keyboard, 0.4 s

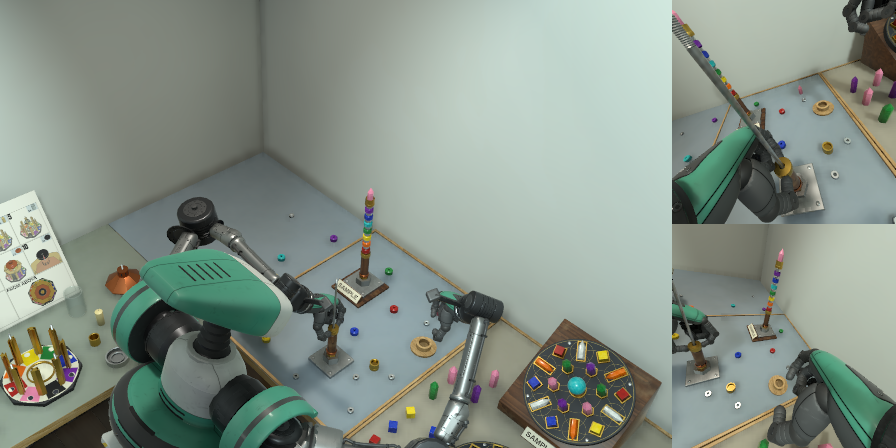R 270 1291 1184, -32 95 1, 3 0 100, 24, tips 17 20 106, 17 74 108, 6 44 74, -10 40 66, -21 40 59. L 44 1389 1246, 24 95 -18, -56 -2 -83, 12, tips 17 -27 106, 18 -64 108, 6 -44 72, -10 -40 65, -21 -39 58. Base. Camera 2257, 2 64 77, 100 -4 0

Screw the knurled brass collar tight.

L> a2 s2 e40 x12 thumb 0 -3 0 index 0 3 -1 middle 0 0 -3 ring 0 0 -3 little 0 0 -3
